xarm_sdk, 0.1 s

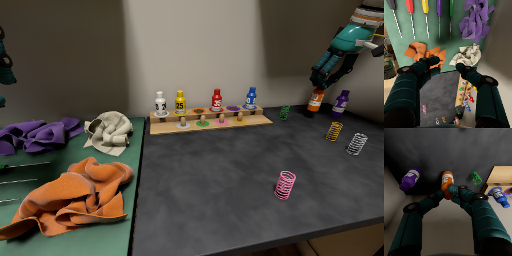R 570 -509 115, 28 -1 -96, 1 100 0, 8, tips 0 -15 145, 12 8 146, -12 13 147. L 445 160 183, 34 -2 -94, 94 -6 34, 30, tips 0 24 145, 12 -24 146, -12 -23 146. Base. Head -14 29. Camera 191 -22 233, 85 -22 -48, -25 -97 0
right.set_servo_cartesian([569.7, -509.1, 115.0, -179.9, 16.2, 179.4])
right.set_gripper_position(56)
right.move_thumb(0.0, -14.8, 145.0)
right.move_index(11.5, 8.2, 146.3)
right.move_middle(-11.5, 13.1, 146.6)
left.set_servo_cartesian([444.5, 160.4, 182.6, 160.0, -0.1, 86.2])
left.set_gripper_position(201)
left.move_thumb(0.0, 23.7, 145.3)
left.move_index(11.5, -23.5, 146.3)
left.move_middle(-11.5, -22.9, 146.2)
base.move(0.0, 0.0, 0.0)
head.move(-14.2, 28.6)

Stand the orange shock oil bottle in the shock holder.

right.set_servo_cartesian([552.8, -478.0, 121.0, -180.1, 16.2, 179.3])
right.set_gripper_position(0)
right.move_thumb(0.0, -9.2, 143.1)
right.move_index(11.5, 5.3, 145.0)
right.move_middle(-11.5, 8.2, 144.7)
left.set_servo_cartesian([444.6, 160.2, 182.6, 160.0, -0.1, 86.2])
left.set_gripper_position(200)
left.move_thumb(0.0, 23.6, 145.4)
left.move_index(11.5, -23.2, 146.3)
left.move_middle(-11.5, -22.8, 146.2)
base.move(0.1, -0.1, 0.0)
